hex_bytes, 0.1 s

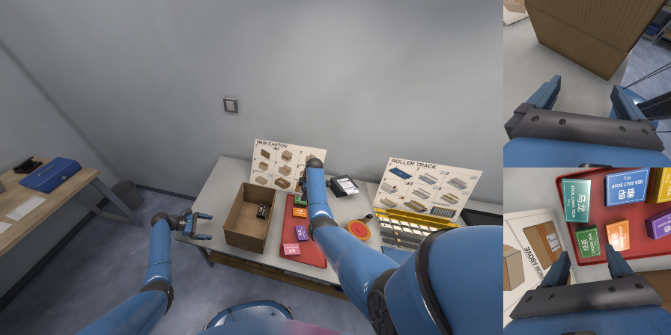R 292 777 548, 0 100 0, -22 0 -97, 66. L -209 806 367, 84 53 11, 13 0 -99, 94. Base. Camera 881, 0 72 70, 100 0 0

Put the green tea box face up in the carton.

7F28038B97FD8027F64CF800800800800800800011800800800
